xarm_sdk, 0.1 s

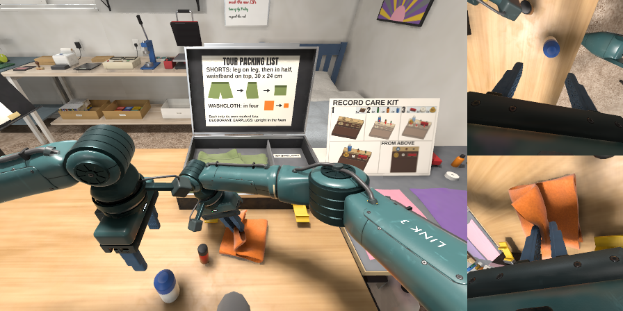R 447 -9 833, -10 -48 -87, 19 85 -49, 15. L 316 162 984, 0 0 -100, -100 0 0, 70. Base. Head 0 38. Camera 116 0 1349, 79 0 -62, 0 -100 0
right.set_servo_cartesian([446.8, -8.9, 832.9, -150.5, 0.5, 167.9])
right.set_gripper_position(118)
left.set_servo_cartesian([315.5, 162.1, 984.4, 180.0, -0.2, -90.0])
left.set_gripper_position(537)
base.move(0.0, 0.0, 0.0)
head.move(0.0, 38.0)

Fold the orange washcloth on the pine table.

right.set_servo_cartesian([446.8, -8.0, 833.0, -150.4, 0.5, 167.9])
right.set_gripper_position(231)
base.move(-0.1, 0.1, 0.0)
head.move(0.1, 37.9)
